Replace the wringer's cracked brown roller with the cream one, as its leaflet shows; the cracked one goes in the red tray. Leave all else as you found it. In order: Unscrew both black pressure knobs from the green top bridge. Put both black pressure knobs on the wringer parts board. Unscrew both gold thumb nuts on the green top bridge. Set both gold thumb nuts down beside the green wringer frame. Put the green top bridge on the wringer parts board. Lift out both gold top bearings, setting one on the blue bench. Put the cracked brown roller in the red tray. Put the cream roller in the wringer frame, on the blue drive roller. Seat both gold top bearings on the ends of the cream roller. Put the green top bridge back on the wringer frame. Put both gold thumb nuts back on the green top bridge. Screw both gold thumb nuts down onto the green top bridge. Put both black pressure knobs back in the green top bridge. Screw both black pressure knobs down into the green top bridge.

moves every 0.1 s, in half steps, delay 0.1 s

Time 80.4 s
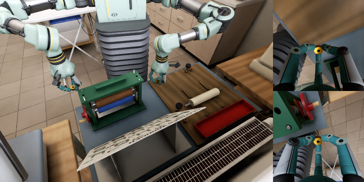C549 R423620362500600499417501555019t500482645i515508645m485509645e362552398 L529648397498600501541501409019t500517645i515491646m485491645e593569419

R495614506498636499500 L500544503
R499618504498636499500 Lt500489495i484507492m515507492
R500616503498634499500 L500508503500502500500t500492496i487506494m512505494
R500606503498624499500 L500500503
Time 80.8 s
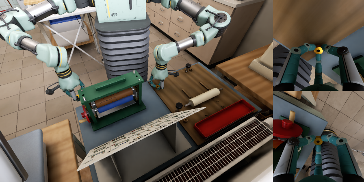C549 R422640362500600499481501598019t500482645i515508645m485508645e363567399 L529655397498600500528501404019t500517646i515490646m485491645e592573420

R500592503500608497500
R500570503498574499500t500515493m511491494
R500548503500542500500
R500524503t500512494i488490492m508493495
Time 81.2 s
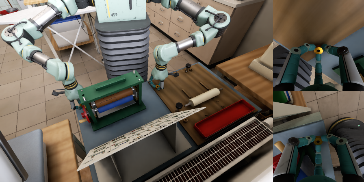C549 R422656363501600498538501592019t500482645i515508645m485508645e365578401 L529655398498600500528501404020t500518645i515490646m484491645e592573419

Rt500510495i491491494m506495497
hold
R500496503498500499500
hold
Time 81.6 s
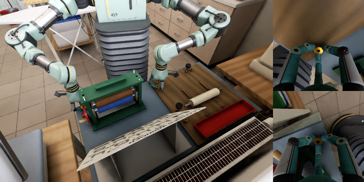C549 R422658363500600498542501591020t500482645i515508645m484509645e365579401 L529655398498600500528501404020t500518645i515490646m484491645e592572419

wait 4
L500498500
hold
hold
R502498501500496500500t500508497i493494496m505496498 L499498502500496500500t500494497i490505495m510504495
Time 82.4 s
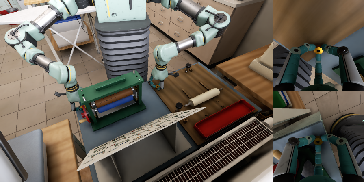C549 R422658363501600498542501591020t500482645i515508645m484509645e365579402 L529655397498600500528501404020t500518645i515490646m484491645e592573419

R502498501500492500500t500503499i498498499m502499499 L499498502500492500500t500498499i497502498m504501498
Rt500499500i501500500m499500500 Lt500501500i501500500m499500500
Rt500498500i502501500m498501500 Lt500502500i502499500m498499500
R500494503t500497500i502501500m497501500 Lt500503500i502498500m497499500
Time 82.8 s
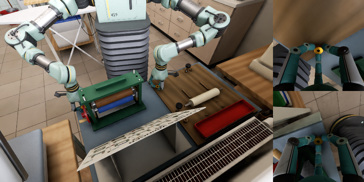C549 R422658363501600498539501592024t500480646i517509645m483509646e365579401 L529655397498600500531501405023t500519646i517490646m483490646e592573419

R500490503t500496500i503502500m496502500 L500492503t500504500i503498500m496498500
R499472502t500488501i511507501m489507501 L500474503t500509501i509495501m492495501
R499448502500502500500t500489501i511507501m489507501 L502450501t500509501
R492416497500506500500t500491501 L500420500500498500500m494497501
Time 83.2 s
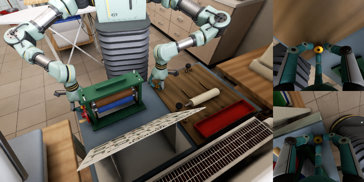C549 R422654363501600498539501592044t500469647i526514646m474515646e364577401 L529652397498600500532501405040t500528646i524485647m476486646e593571419

R485392493502510501500t500496500i504503500 L499394502500496500500i503499500
R474368488502516501500 L496370499500494500500t500501500
R467352484502518501500 L488354496500494500500e501410488
R461342482502520501500i501501501e485448503 L475348486501494498500e483402476
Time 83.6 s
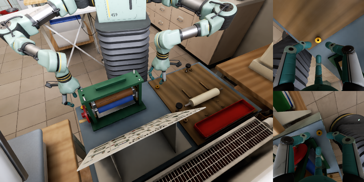C549 R418634360500600498546501589053t500465647i529517646m470517647e360566402 L528632397498600500534501406045t500531646i527484647m473485647e595559419

R461342482503518500500e481414505 L460350476501494498500
R462348483503518500500 L437364461501492498500
R465358483503518500500 L417380448501492498500
R471382488502516501500 L398402436500492500500
